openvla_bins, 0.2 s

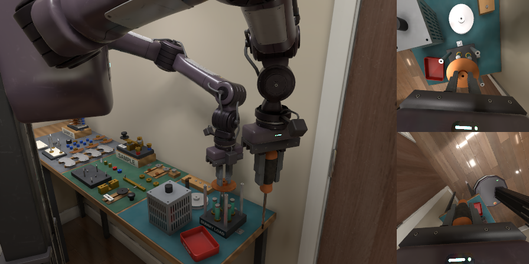R 148 97 622, 1 93 36, -94 13 -31, 29. L 83 157 933, 1 93 36, 87 -18 46, 22. Base. Camera 647, -1 -93 -36

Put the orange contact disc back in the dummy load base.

128 128 128 128 128 128 1 128 133 129 128 128 128 0 128 128 128
